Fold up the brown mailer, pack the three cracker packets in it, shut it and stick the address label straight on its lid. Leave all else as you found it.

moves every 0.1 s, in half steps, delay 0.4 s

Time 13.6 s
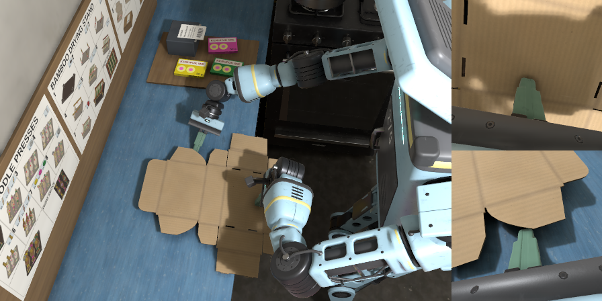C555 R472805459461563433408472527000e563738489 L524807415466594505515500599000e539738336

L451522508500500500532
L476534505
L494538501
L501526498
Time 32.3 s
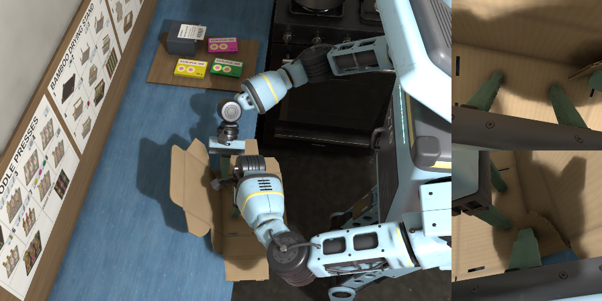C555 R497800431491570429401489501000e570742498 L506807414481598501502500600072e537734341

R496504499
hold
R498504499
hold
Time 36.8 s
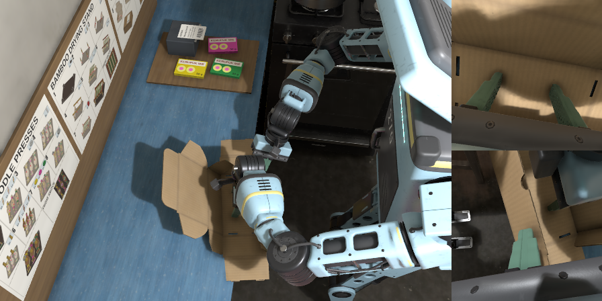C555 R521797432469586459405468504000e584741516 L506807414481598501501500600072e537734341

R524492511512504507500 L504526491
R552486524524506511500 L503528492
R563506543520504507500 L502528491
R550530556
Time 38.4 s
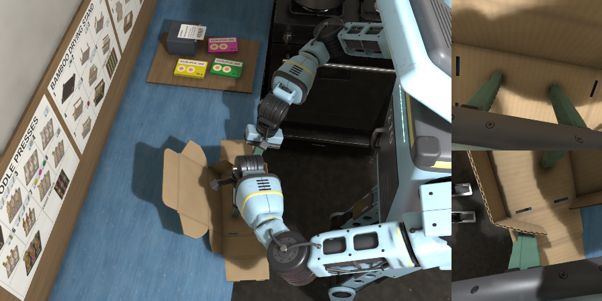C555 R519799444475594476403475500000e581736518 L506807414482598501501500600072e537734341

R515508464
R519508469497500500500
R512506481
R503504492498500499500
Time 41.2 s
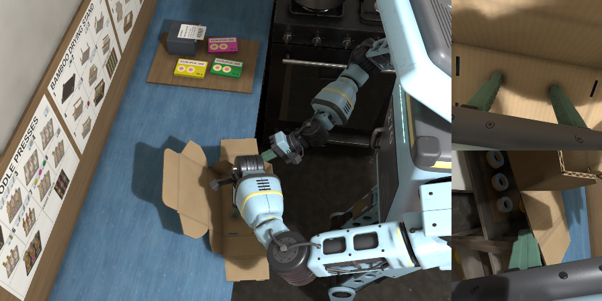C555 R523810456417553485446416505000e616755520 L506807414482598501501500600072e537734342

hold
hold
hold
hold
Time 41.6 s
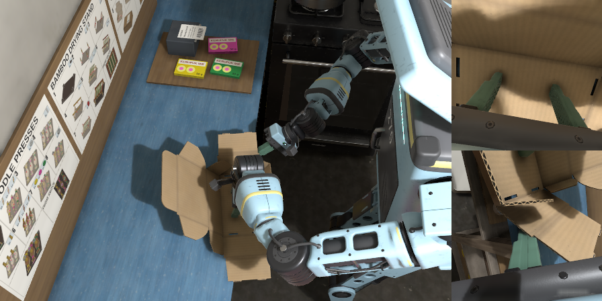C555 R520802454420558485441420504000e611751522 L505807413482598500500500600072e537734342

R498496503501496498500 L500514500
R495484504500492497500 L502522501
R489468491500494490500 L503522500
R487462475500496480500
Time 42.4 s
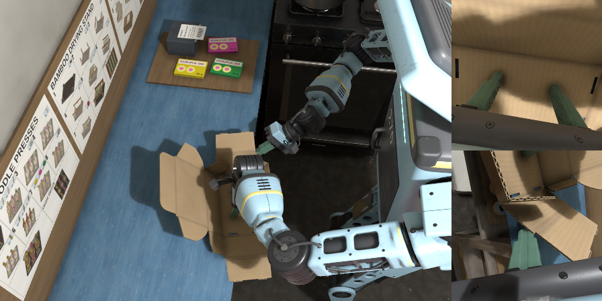C555 R520798452426565481434425501000e607748524 L504807414481598500500500600073e537734342

R491498443499496472500
R496506446499496474500
R498506463498498483500
R497500478
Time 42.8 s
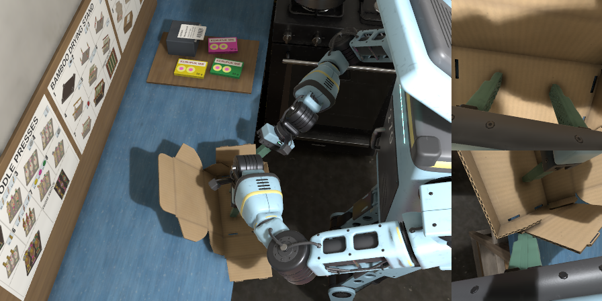C555 R519793443439577480422438500000e594746519 L504807414481598500500500600072e537734342

R498502506500500503500 L497500500500500500500
hold
hold
hold
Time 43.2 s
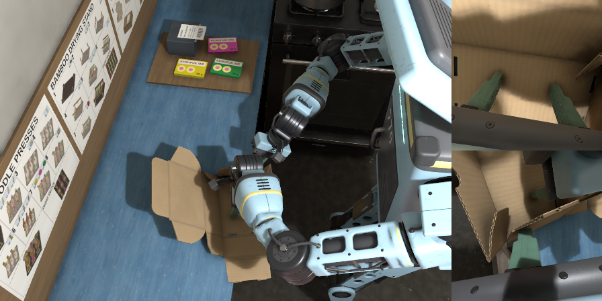C555 R519794437450584480414448498000e587746514 L504807414481598500500500600072e537734342

hold
hold
R502502501
hold
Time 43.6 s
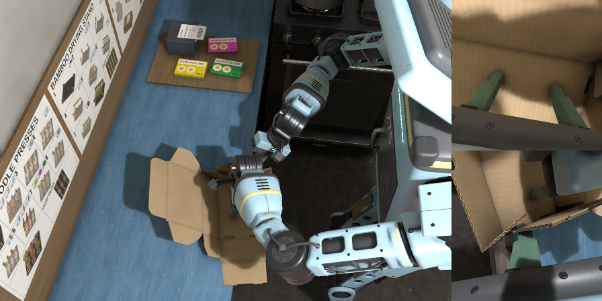C555 R518794438448583480415447498000e588746515 L504807414481598500500500600072e537734342

hold
hold
R509508514500516507540
R523518530497528513540 L501496498
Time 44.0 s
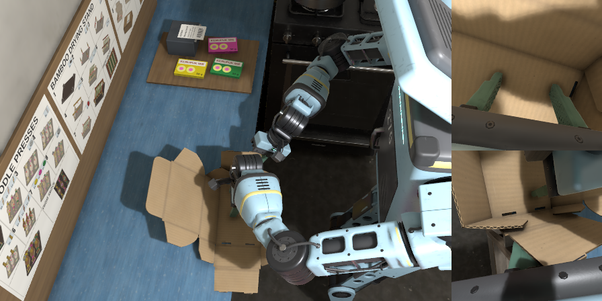C555 R519794438448583480415447498000e588746515 L504807414481598500500500600072e537734342

R552522527497520508540 L500458493
R578514517499508502540 L499424482502504501500
R594488506499500489531 L497434458510524503500
R589460495497498478500 L500466434519544505500
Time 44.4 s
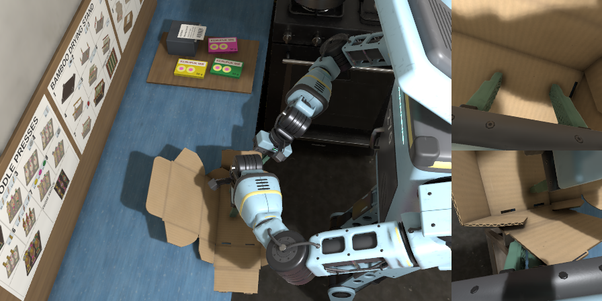C555 R521796441442580485418443507020e593749515 L504807414481598500500500600072e537734342

R543430477499496469500 L502488416524554505500e521480360
R489414461498496463500 L502498406525556504500e536478361
R449424448495494461500 L500504404525556504500e547478370
R431446442493494460500 L500506407525556504500e551478388
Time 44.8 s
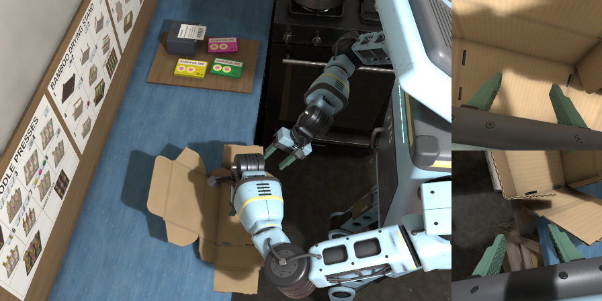C555 R539793443447584485415448511066e601748521 L504794405479597511517493598072e536729325

R428472445494496465500 L499508419522550504500e543474414
R429490451493496472500 L495504428521544506500e536478440
R433510456494496475500 L490504434520542507500
R436532459494498478500 L484508442517544513500
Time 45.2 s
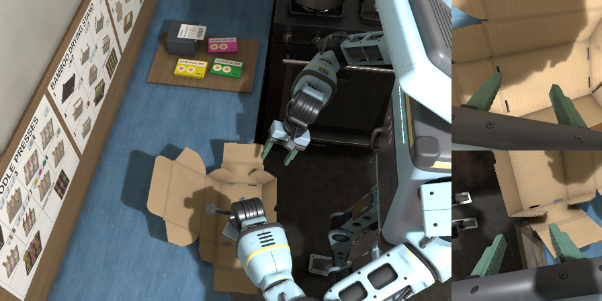C555 R529777431476595480403477508066e581744511 L504794383487591539559476577072e544724298

R442550461495498481500 L480510450517546521500
R459570471497498488500 L477510455516546525500e527524485
R479586484 L474510452517546528500e528540493
R494592495 L472512454518548529500e525552507
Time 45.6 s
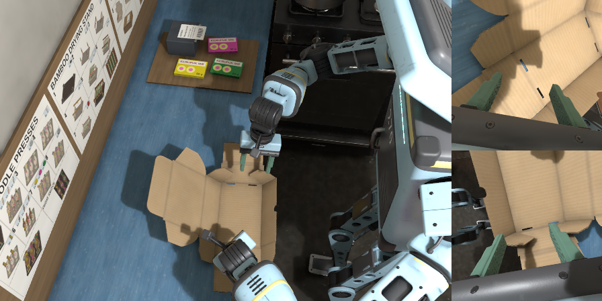C555 R517780423493597476400494507066e569741496 L502795371495585552579472554072e552721287

R498584499 L468512453518550529500e514556521
R498570499 L474512462515542524500e502540527
R501558498 L489510481509522512500
R500534500 L495500496
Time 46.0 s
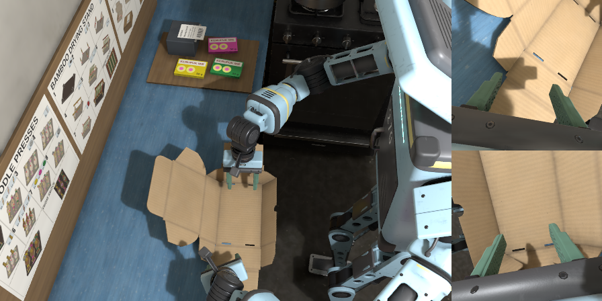C555 R511797419499597475400501506066e567744486 L496797361499577564597484520072e557729285

R505526504
hold
hold
hold
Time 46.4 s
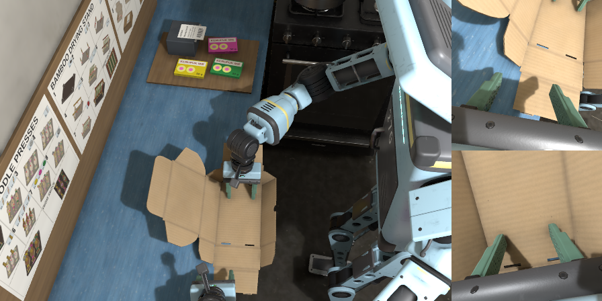C555 R510806418498597474400499506065e569747484 L492798355504572570600494501072e558734289

hold
hold
L493498500
hold
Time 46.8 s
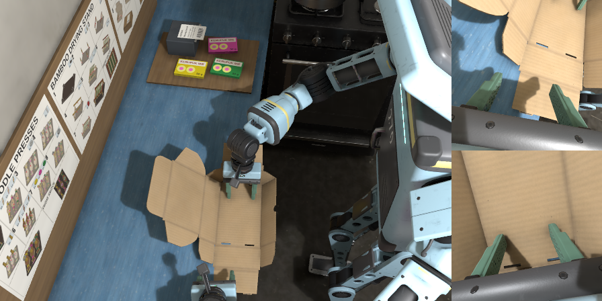C555 R510806418498597474400499506065e569747484 L492799355504572570600494501072e558734289

hold
hold
L469510501501508506460
L440522502503514510460
L430526512504512508460
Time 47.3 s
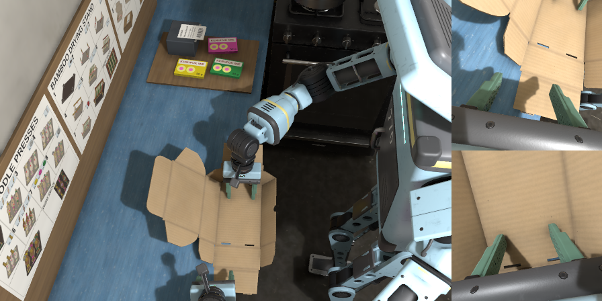C555 R510806418498597474400499506065e569747484 L492799355504572570600494501072e557734289

L437524520502506507460
L460518532500502503466
L485512546
L506508558
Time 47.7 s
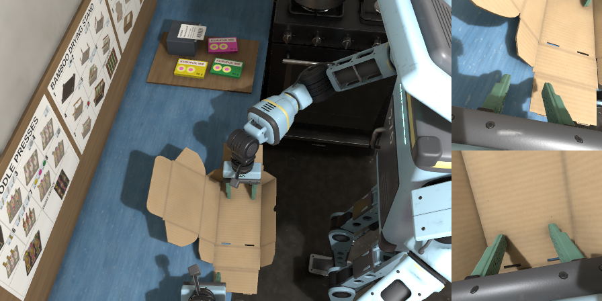C555 R510806418498597474400499506065e569747484 L482802356505571571600499494034e550737301

L521502561499500502500
L538488536e526502449
L550474510499498504500e537494422
L553474510501498506500e538492431
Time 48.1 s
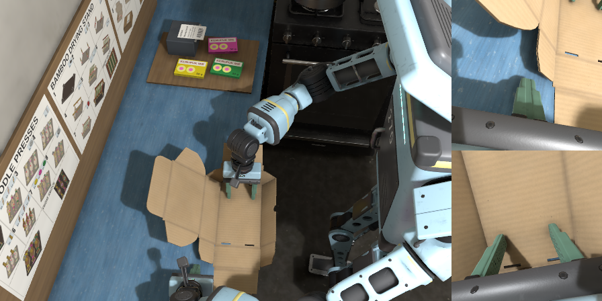C555 R510806418498597474400499506065e569747484 L478805366505570571600500493000e546738311

L545476517502498504500
L535480527502498504500
L529486535502498504500
L521492541501500506500
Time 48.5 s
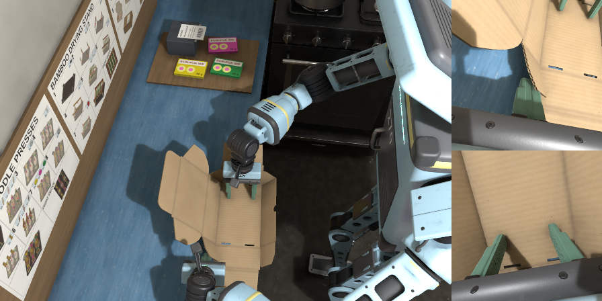C555 R510806418498597474400499506065e569747484 L488801371502571570600503494000e552738299

L513498545501500506500
L504504548500498503500
L495510546500498503500
L487516540501498506500
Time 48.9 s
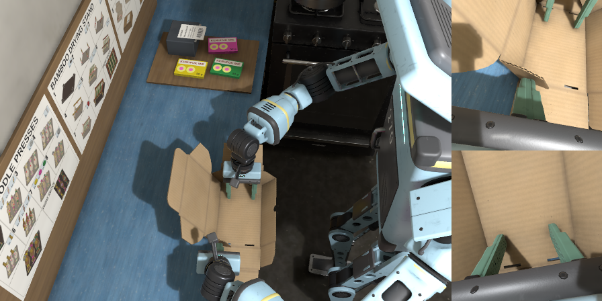C555 R510806418498597474400499506065e569747484 L495797378498571571600507495000e556738294

L483520532
L488514519
hold
hold
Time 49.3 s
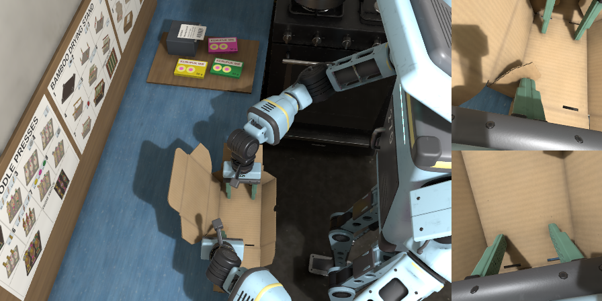C555 R510806418498597474400499506065e569747484 L495799387495570571599511497000e554740299

hold
hold
hold
L498506499
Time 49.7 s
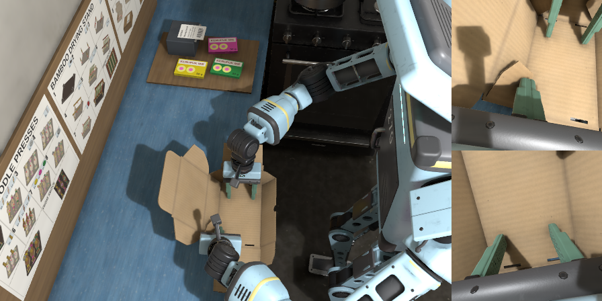C555 R510806418498597474400499506065e569747484 L493801390494570571599511497000e553741302

hold
hold
L499502502
hold
hold
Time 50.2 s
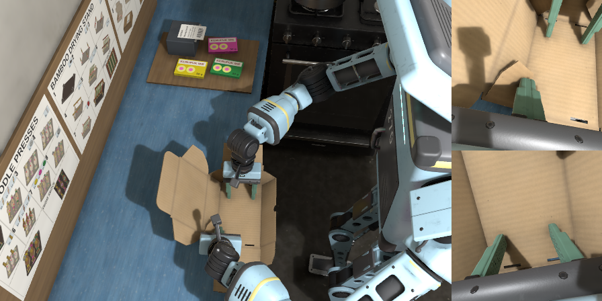C555 R510806418498597474400499506065e569747484 L494801389494570571599511497000e553741302

hold
L507486478500502497500
L515472451500504493500e511474456
L512476431
L512490429497500498500
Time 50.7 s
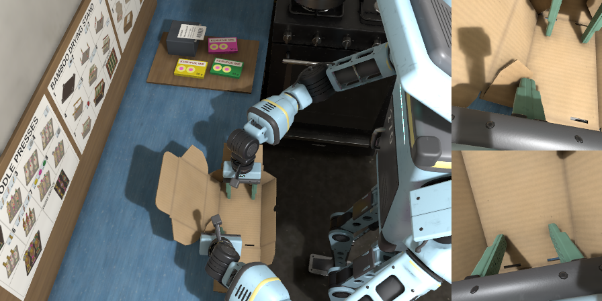C555 R510806418498597474400499506065e569747484 L494801389494570571599511497000e553741302

L532502429478498503500
L555506431458496508500
L565510439454492518500
L562514449459490524500
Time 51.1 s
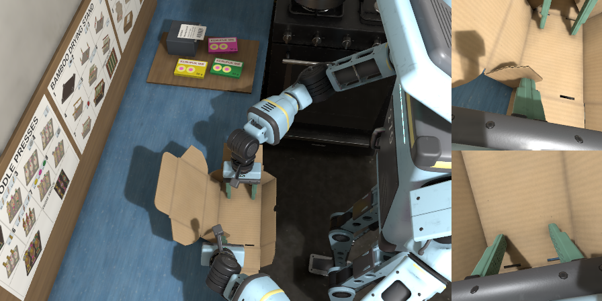C555 R510806418498597474400499506065e569747484 L498797375497572569600508496000e557737292

L549514462469490531500
L537510471475490536500
L535510474476490537500
L537510475478490539500
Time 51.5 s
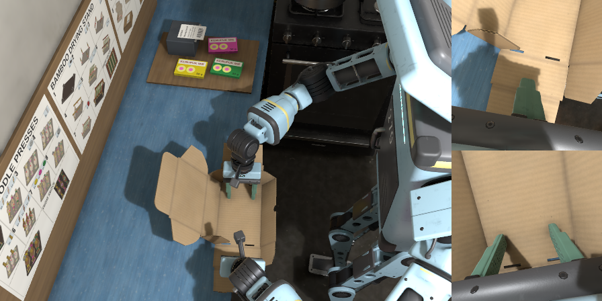C555 R510806418498597474400499506065e569747484 L510799363484588545598520497000e564728280

L541514479480490535500
L565524487487494523500
L581536499
L553532520
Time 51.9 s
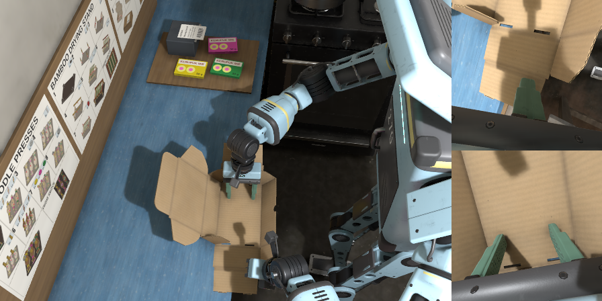C555 R510806418498597474400499506065e569747484 L519801357457586528589545499000e572729275

L512522544
L487512560
L475502559499500494500
L462486534500502480500
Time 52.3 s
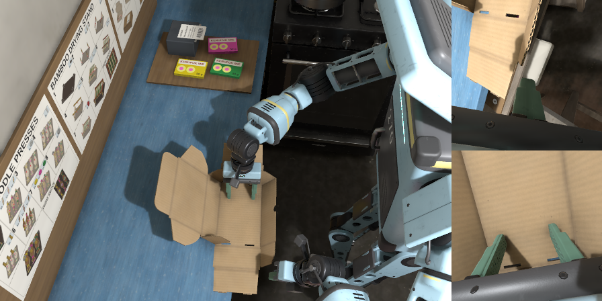C555 R510806418498597474400499506065e569747484 L533807357447582522584554499000e580735274

L452472506502504464500
L453466502503504467500e446458504
L457468513502502481500
L465474526503502490500
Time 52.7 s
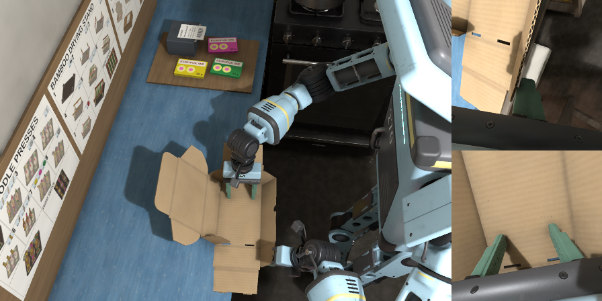C555 R510806418498596474400499506065e569747484 L528807368453585522587549498000e573742283

L472478537503502492500
L482486544505502494500
L489492547504500495500
L499500544502500494500
